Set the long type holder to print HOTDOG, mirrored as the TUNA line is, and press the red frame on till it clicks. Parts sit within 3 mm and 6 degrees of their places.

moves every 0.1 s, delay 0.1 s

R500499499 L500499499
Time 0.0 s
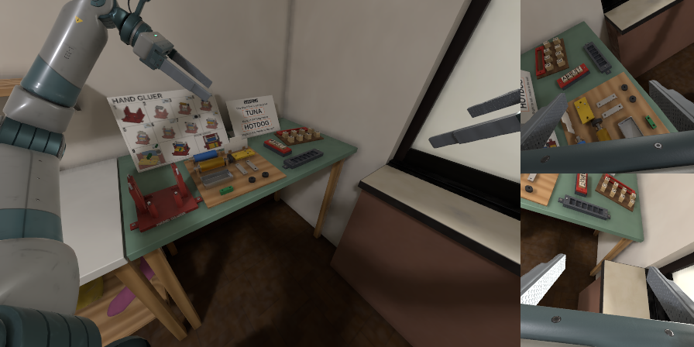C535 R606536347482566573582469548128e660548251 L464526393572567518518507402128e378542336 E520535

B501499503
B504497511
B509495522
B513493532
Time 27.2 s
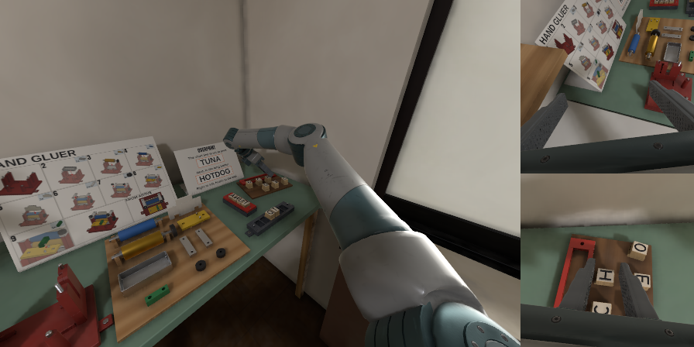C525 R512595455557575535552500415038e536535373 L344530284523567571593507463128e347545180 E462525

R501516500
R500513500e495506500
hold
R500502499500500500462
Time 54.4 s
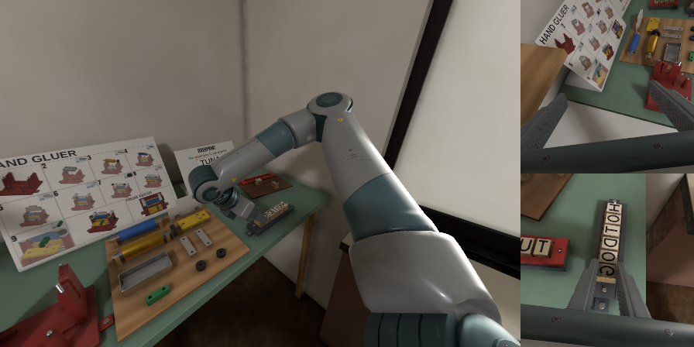C525 R502600375547575547570500429027e545515367 L344530284523567571593507463128e347545180 E462525

hold
hold
hold
R502500500500500500511
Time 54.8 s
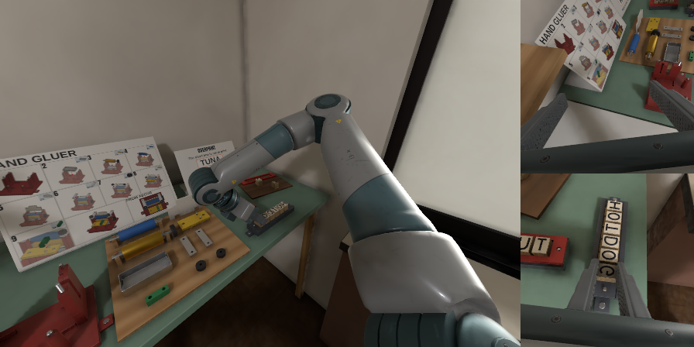C525 R502601375547575547570500429027e544516368 L344530284523567571593507463128e347545180 E462525

hold
hold
hold
R501496500
R501491500
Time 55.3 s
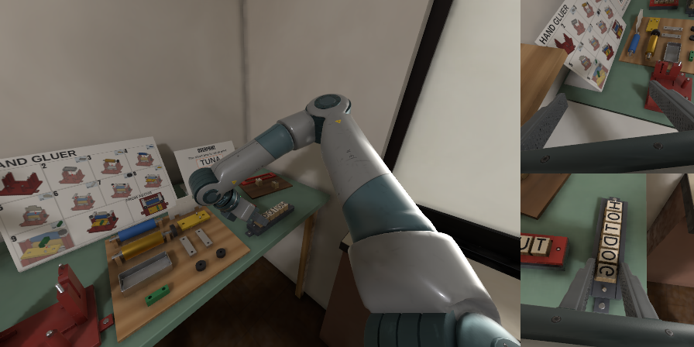C525 R502601375547575547570500429038e544516368 L344530284523567571593507463128e347545180 E462525

R501485500
R501481500
R500479504500501500518
R499480512
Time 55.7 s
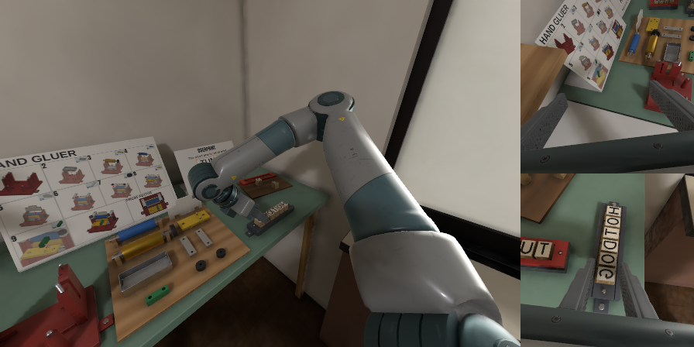C525 R502597375547575547570500429038e545514367 L344530284523567571593507463128e347545180 E462525

R497482526500502500500
R496486541500503500500e503500500
R494490553500504500500e499504502
R493493558500505500500e494507503
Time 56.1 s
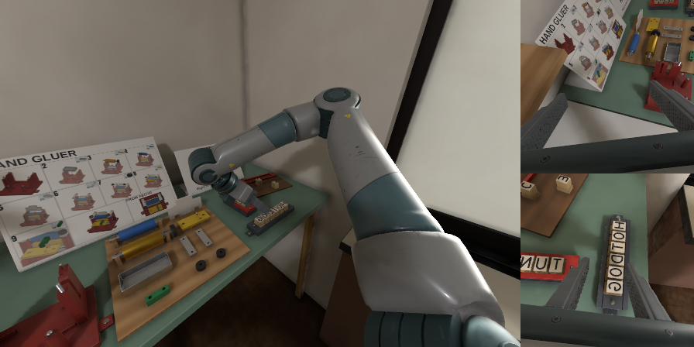C525 R501591382549575545568500427056e548513366 L344530284523567571593507463128e347545180 E462525

R493496560501505500500e490509504
R493497560501504500500
R493498560501504500500
R493499561501504500500
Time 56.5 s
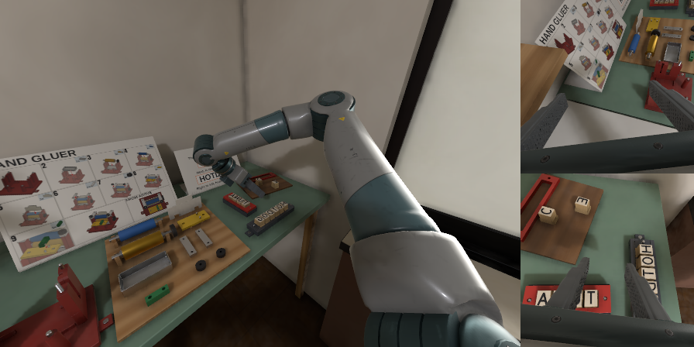C525 R498589403552575541564499423056e545515367 L344530284523567571593507463128e347545180 E462525

R493501561501504500500
R493502561502504500500
R493504560502503500500
R492504560502503500500
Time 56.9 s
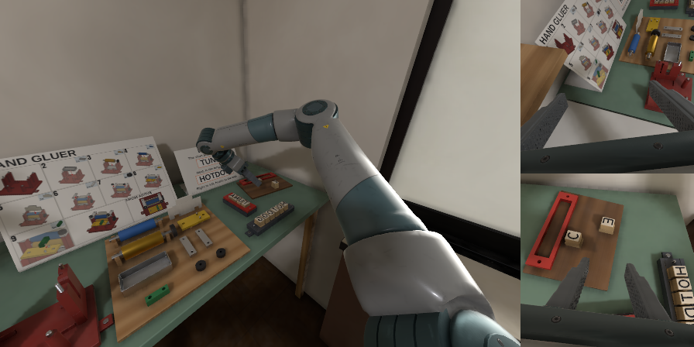C525 R495589424554575538559499419056e537520369 L344530284523567571593507463128e347545180 E462525

R492505557501503500500
R493506552501503500500
R494508547501503500500
R495511539502502500500
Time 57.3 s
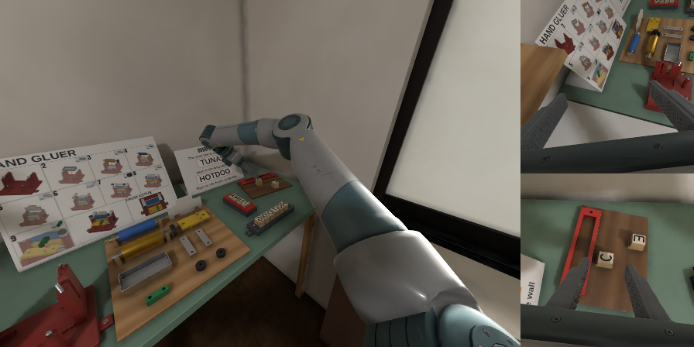C525 R492591444556575535555499416056e523529369 L344530284523567571593507463128e347545180 E462525

R496515531502502500500
R498512520
R499507509
hold
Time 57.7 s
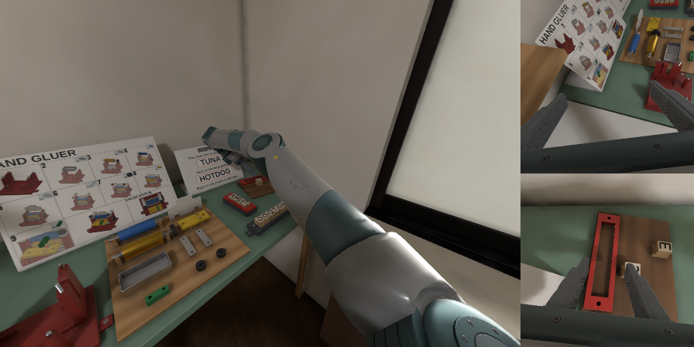C525 R491595456557575534552499414056e508541368 L344530284523567571593507463128e347545180 E462525

hold
hold
hold
hold
R502500499
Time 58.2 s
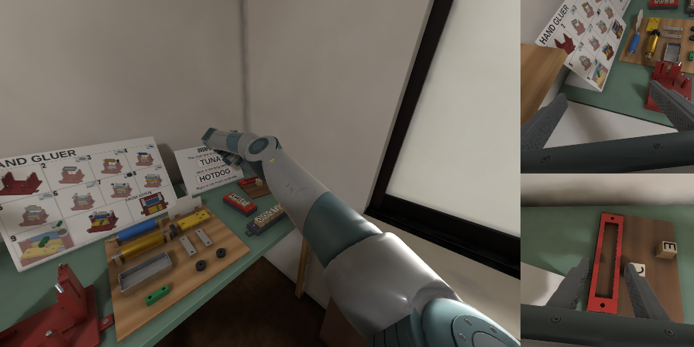C525 R490596457557574535552500415056e507542367 L344530284523567571593507463128e347545180 E462525

R502500498
hold
R502500498
hold
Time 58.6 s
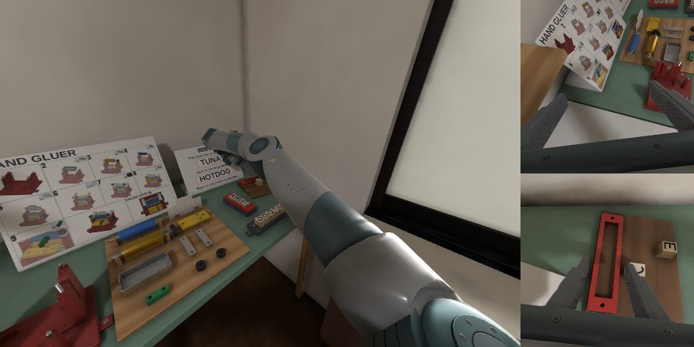C525 R490596457557574535552500415056e507542368 L344530284523567571593507463128e347545180 E462525

hold
R502507499
R502514498
R503519498
R502518499
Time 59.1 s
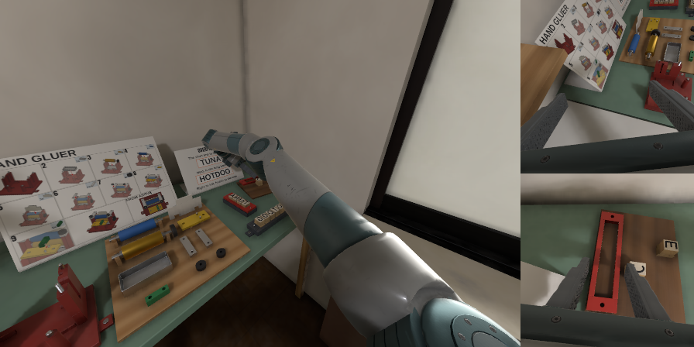C525 R491598457557574535552500415056e507543368 L344530284523567571593507463128e347545180 E462525

R502516499
R502519500
hold
R504519501500500502460
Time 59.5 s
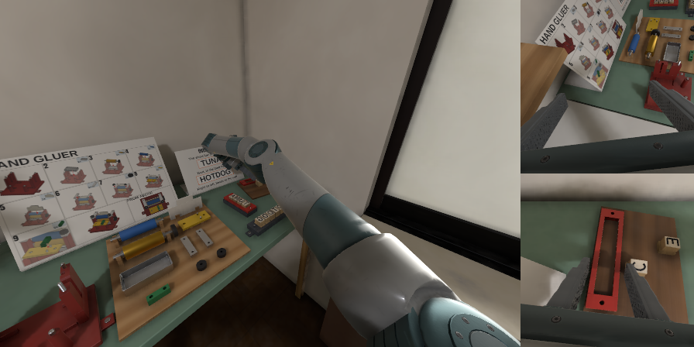C525 R490600457558573535552499415055e506545369 L344530284523567571593507463128e347545181 E462525

R504518502500500503460
R503519504500499504460
hold
R501497499
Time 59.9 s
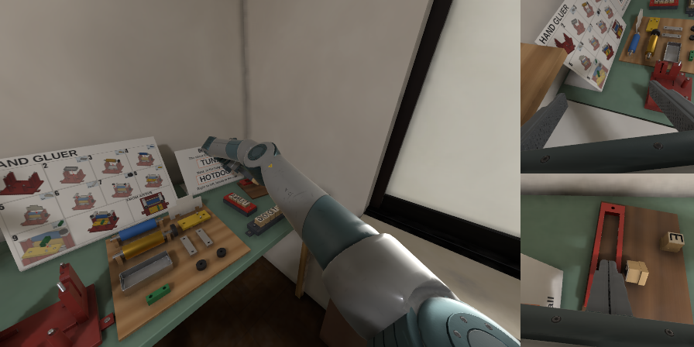C525 R491604457559573535552498415000e507547368 L344530285523567570593507463128e347545181 E462525

R501492498
R501484499
R501476499
R502470497
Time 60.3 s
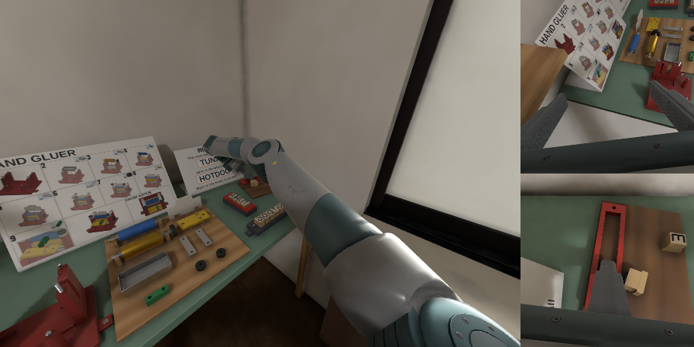C525 R491602457557574535553500415000e509544369 L344530284523567571593507463128e347545180 E462525

R503472489500499500500
R505477478e529477504
R508480466500498500500e543471506
R510480458500497500500
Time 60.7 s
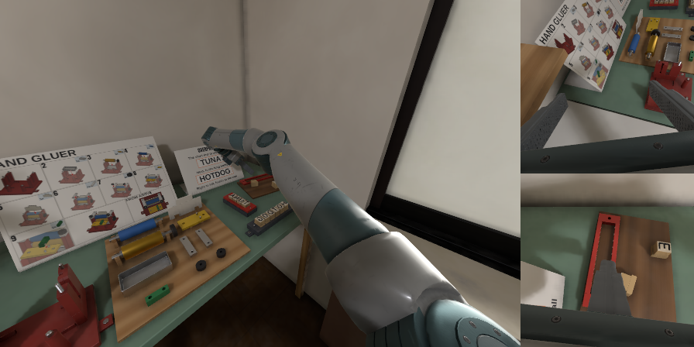C525 R491593453557574536553500415000e514537369 L344530284523567571593507463128e347545180 E462525

R512480450500496500500
R512481445500496500500
R512484442499496500500
R513487440499496500500
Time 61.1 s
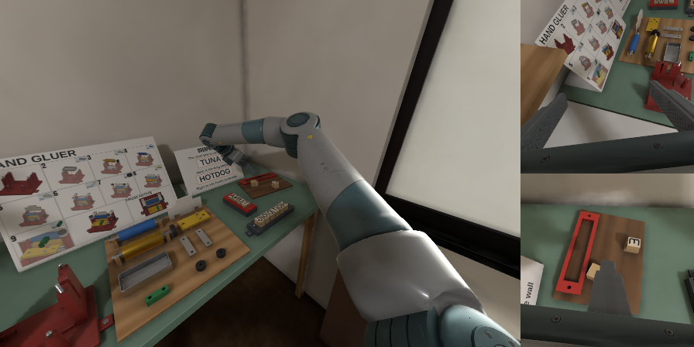C525 R494587438555574539557501418000e532526370 L344530284523567571593507463128e347545180 E462525

R513492439499496500500
R513496439499496500500e528486495
R513500439498496500500e523488495
R513504439498496500500e517483492
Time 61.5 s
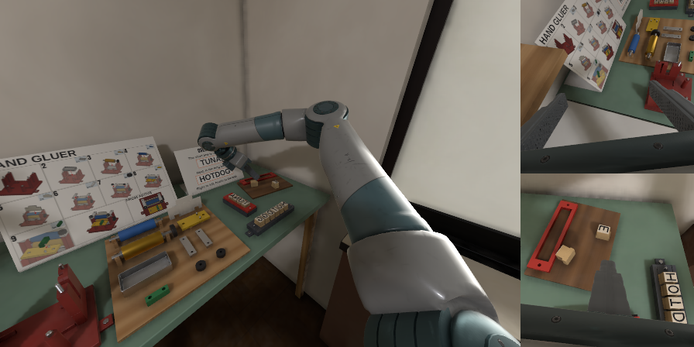C525 R498583417552574543562501422000e545519369 L344530284523567571593507463128e347545180 E462525

R512509439499496500500e512483492
R512513440499496500500e508487494
R512517443499496500500e504495497
R512519447498497500500e501500500
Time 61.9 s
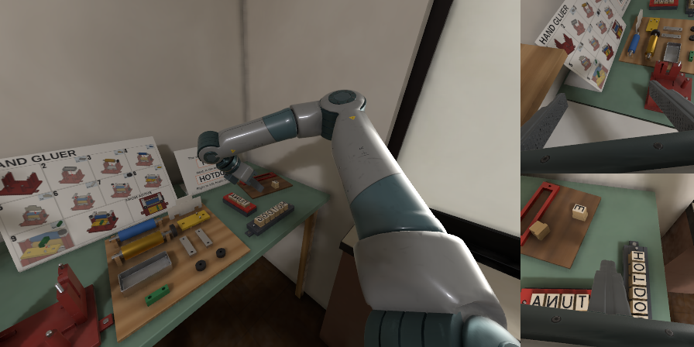C525 R502586396550574546567501426000e551514366 L344530284523567571593507463128e347545180 E462525

R510518457498498500500
R507514468
R504513480499499500500
R502514490
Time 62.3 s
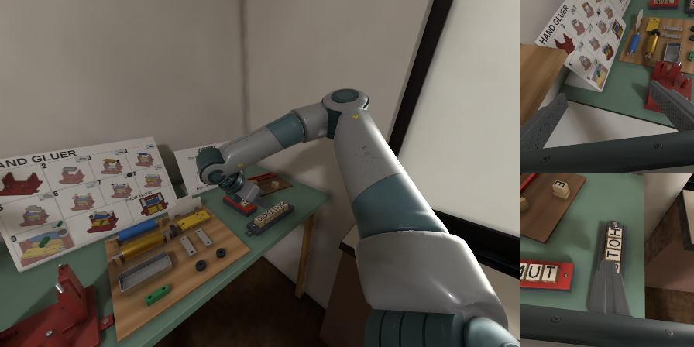C525 R506592380548574547570501428000e552513366 L344530284523567571593507463128e347545180 E462525

R501512496
hold
hold
hold
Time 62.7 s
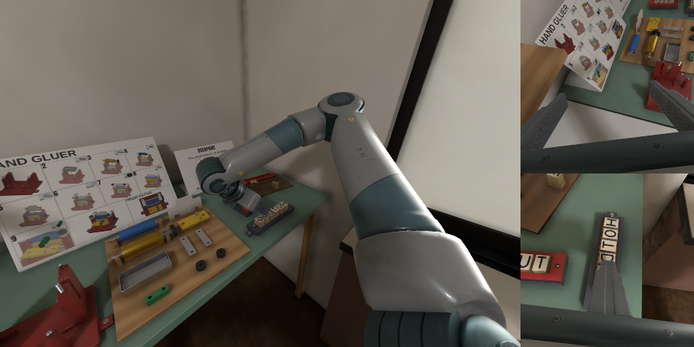C525 R506596378548574547570500429000e551515367 L344530284523567571593507463128e347545180 E462525

R501500500
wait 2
R501500501
R501499501
R501499501
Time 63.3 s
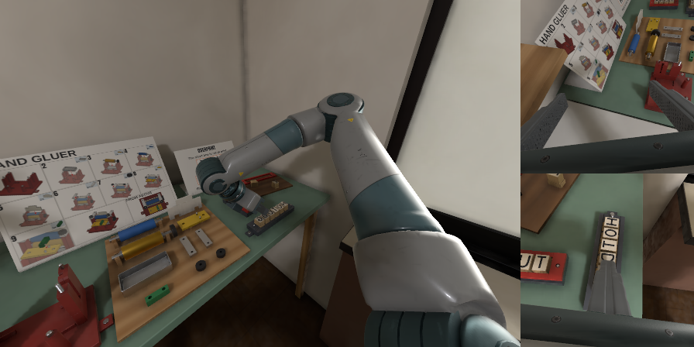C525 R506596378548574547570500429000e551515367 L344530284523567571593507463128e347545180 E462525

hold
hold
R500498512500500500540
R498497525499500500540
R497495541499500501540
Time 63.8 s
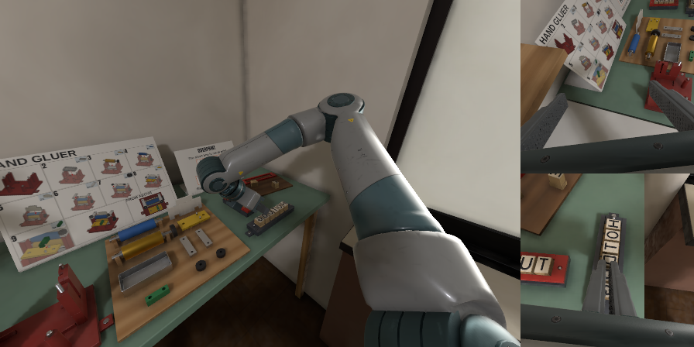C525 R506596381548574547570500429021e551516367 L344530284523567571593507463128e347545180 E462525

R496494552499500501540e506505502
R495492559499500502540e503504501
R494491561500500502540
R494491562500500502540
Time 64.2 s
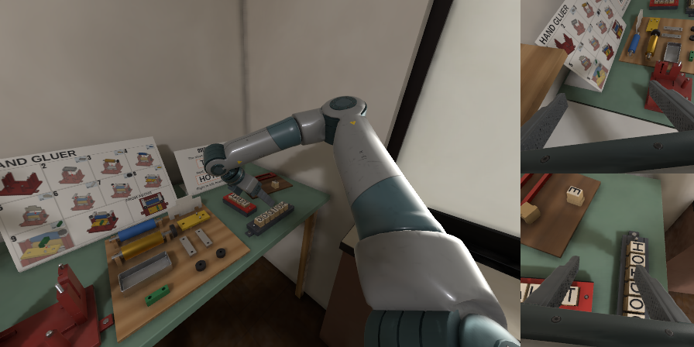C525 R504594398547576545570499428100e553517368 L344530284523567571593507463128e347545180 E462525

R494491562500499501513
R494491562500499501500
R494491562500499502500
R494491562500499502500
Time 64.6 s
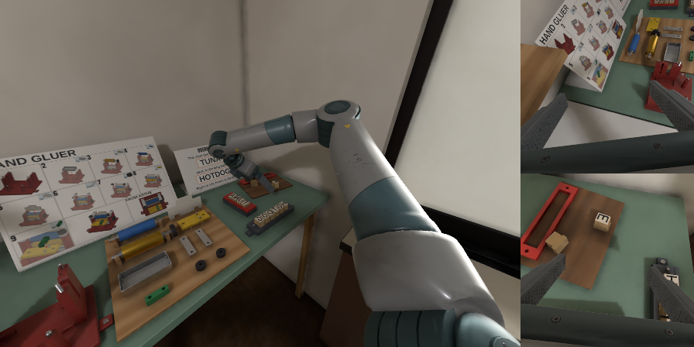C525 R501591420546577543570499428127e551520369 L344529284523567571593507463128e347545180 E462525

R494492561500499502500e474509504
R495493553
R496494542
R497495525501499501500
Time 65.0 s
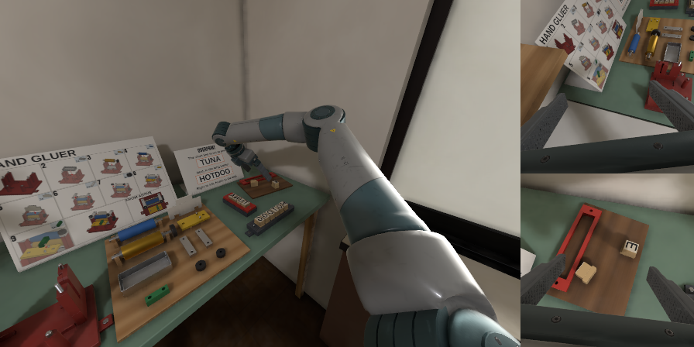C525 R499589440545579542570499428127e544523370 L344530284523567571593507463128e347545180 E462525

hold
hold
R500499500
hold
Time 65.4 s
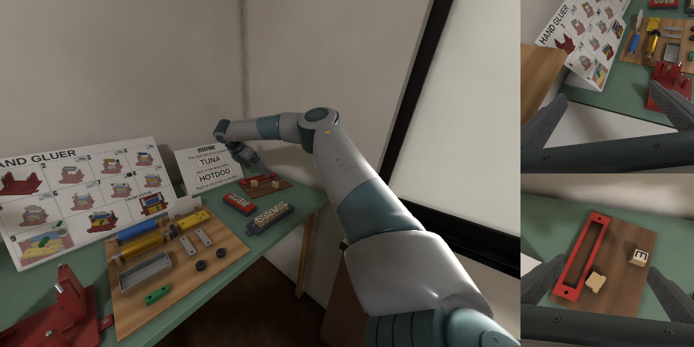C525 R499588445544579543570500429127e541524370 L344530284523567571593507463128e347545180 E462525

hold
hold
R501499499
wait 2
R499500499499494501460
R498503500497486502460
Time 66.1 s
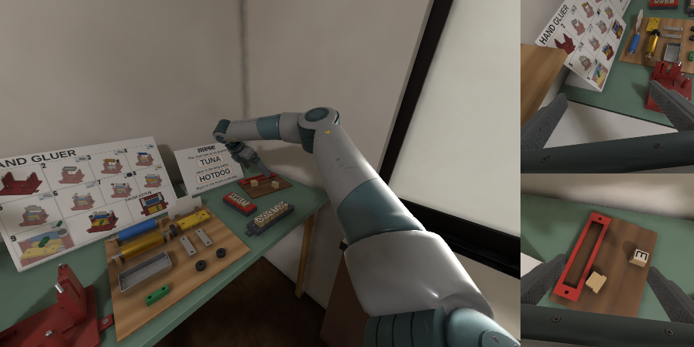C525 R498588445544579543570500429125e541524370 L344530284523567571593507463128e347545180 E462525

R497505501495477504460
R497507501494471505461
R496508500493467505500
R496508499492465504500
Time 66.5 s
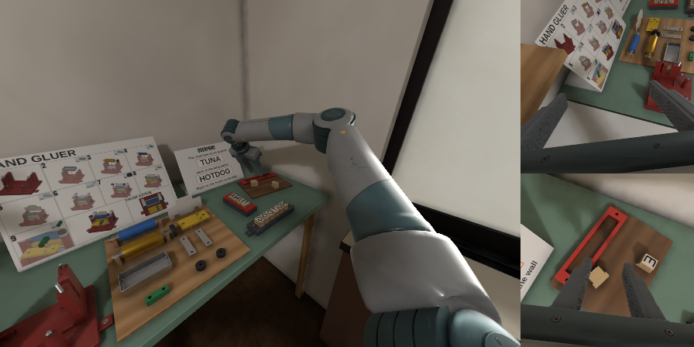C525 R497590445528583549587500451048e550524371 L344530284523567571593507463128e347545180 E462525

R495508499492465503500e535509499
R495508498492465502500e531509498
R495508498492465501500
R496507497492466501500
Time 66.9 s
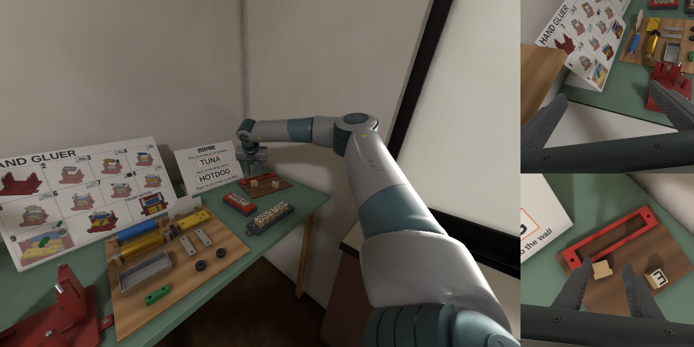C525 R495593445505588547600499492048e564527370 L344530284523567571593507463128e347545180 E462525

R498506497493471500500
R499505497494477500500
R499503498496486500500
R500501499498493500500
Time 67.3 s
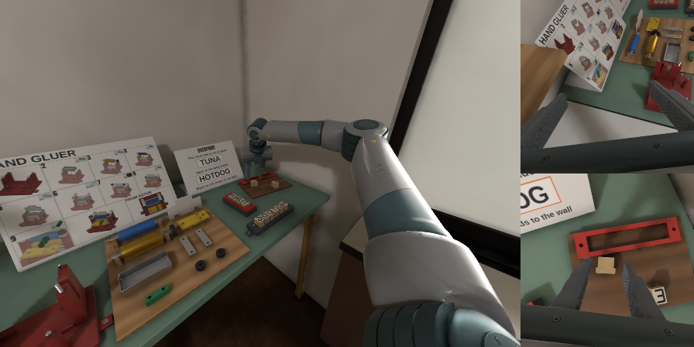C525 R494596444490592538597500525048e571531370 L344530284523567571593507463128e347545180 E462525

R500499499
hold
hold
hold
R501508500
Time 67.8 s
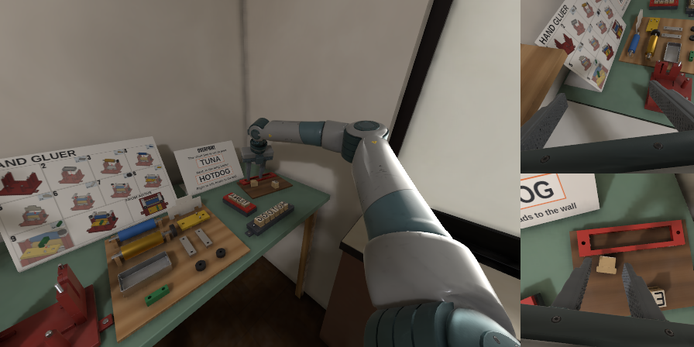C525 R494596444489592537596500529048e572532370 L344530284523567571593507463128e347545180 E462525

R501517500
R501522500
R501518500
R501511499
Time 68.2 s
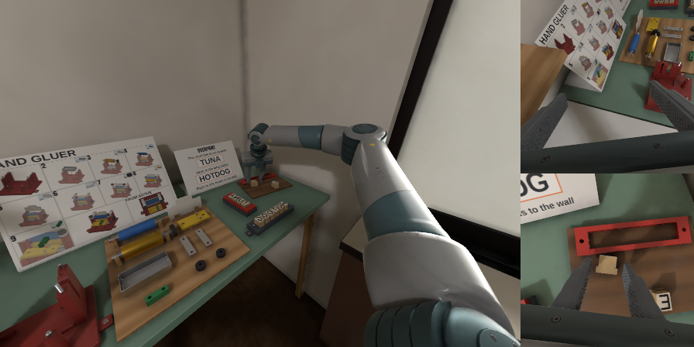C525 R494601444489592537596500529048e572534370 L344530284523567571593507463128e347545180 E462525

R501504499501500500460
R500500499501500500460
R500499499500500500460
R500499499500500500490
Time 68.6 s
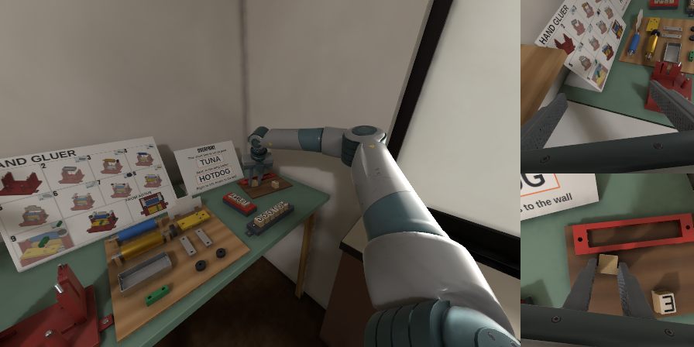C525 R494603444489592538596500528033e572535371 L344530284523567571593507463128e347545180 E462525

R500498499500500500490
R500494499500500500490
R501489499
R501483499
R501481499500499500500
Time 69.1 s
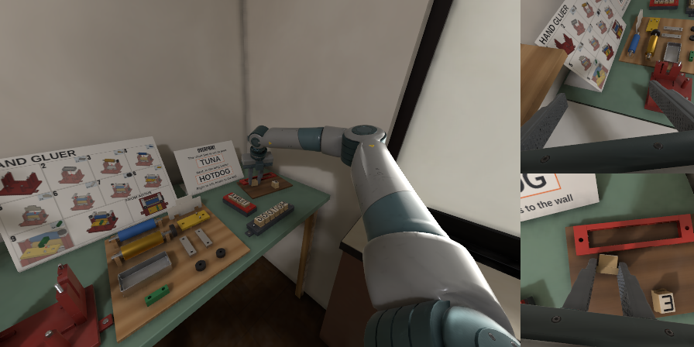C525 R494602444489592537596500528033e572535371 L344530284523567571593507463128e347545180 E462525

R502485499500494500500
R503491499500486500500e506498498
R504495499500477500500
R505497498500470500500
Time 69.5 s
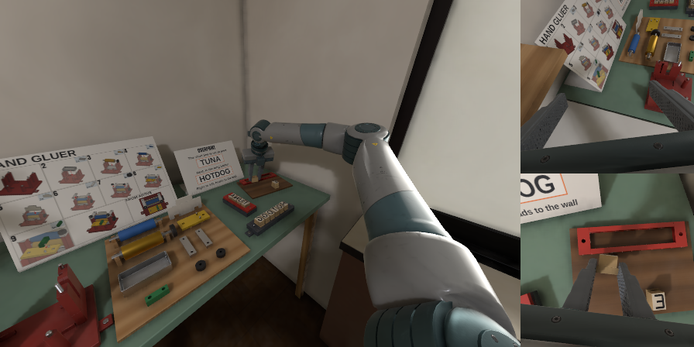C525 R494597444487592537594500535033e573533370 L344530284523567571593507463128e347545180 E462525

R507498498500466500500
R507499497500465501500
R507499497500464501500
R507500496500464500500
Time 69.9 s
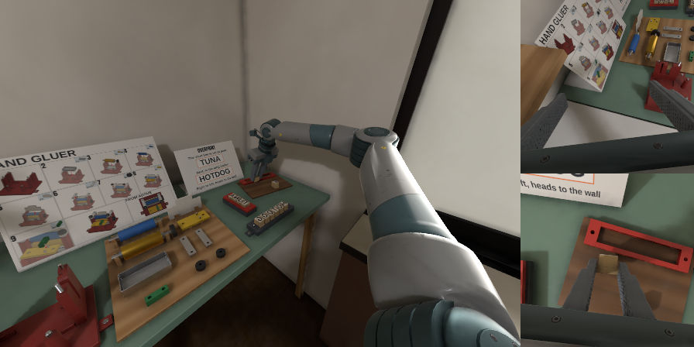C525 R496596443474592529574500568033e579536369 L344529284523567571593507463128e347545180 E462525

R507501496500464500500
R507502495500464500500
R508503495500464500500
R509504495500464500500
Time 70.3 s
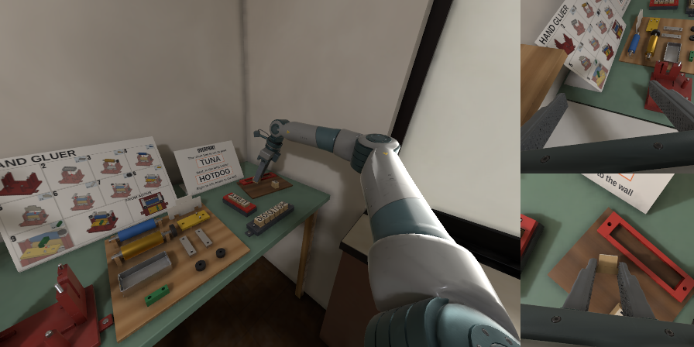C525 R498597442464592515538500592033e580541370 L344530284523567571593507463128e347545180 E462525

R509505495500464500500
R509505495500465500500e478505506
R508505495501470500500
R506504496501476500500
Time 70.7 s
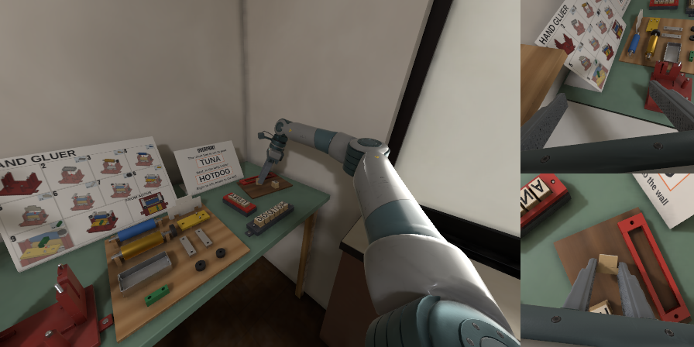C525 R501599441461592498496501600033e575544372 L344530284523567571593507463128e347545180 E462525

R504503497500485500500
hold
R501499499
hold
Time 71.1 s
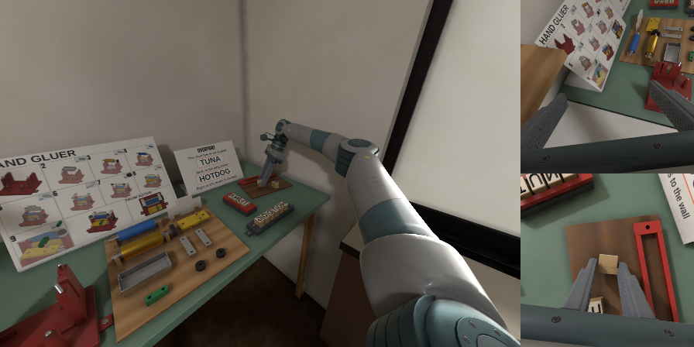C525 R503600440462592490474500597033e571545373 L344530284523567571593507463128e347545180 E462525

hold
hold
R500503499
R500506499501500500500
R501508499
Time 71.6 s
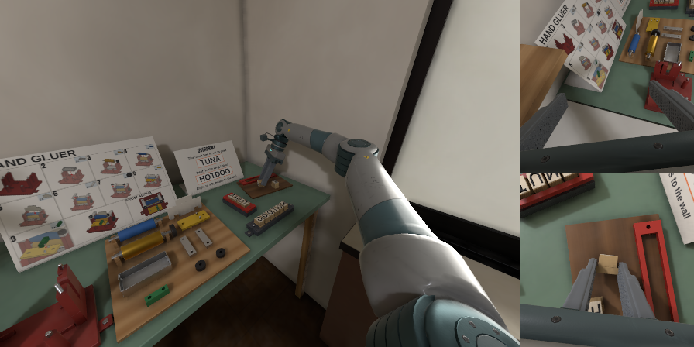C525 R503601440462592490474500597033e570545373 L344530284523567571593507463128e347545180 E462525

R501506499500500500515
R501503499500500500500
R500501499
hold
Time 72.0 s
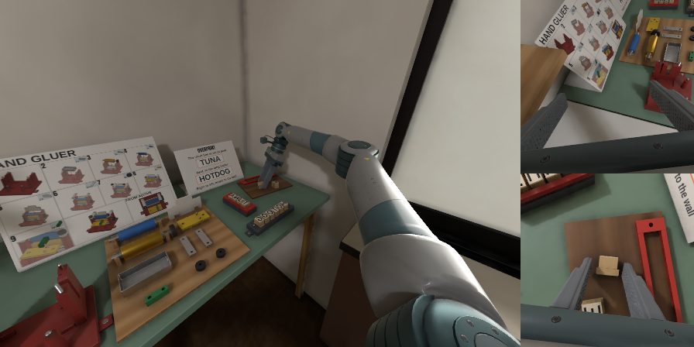C525 R503603440463592490474500596048e571546373 L344530284523567571593507463128e347545180 E462525

hold
R501495499
R501490499
R500484499
R500482499500500499500
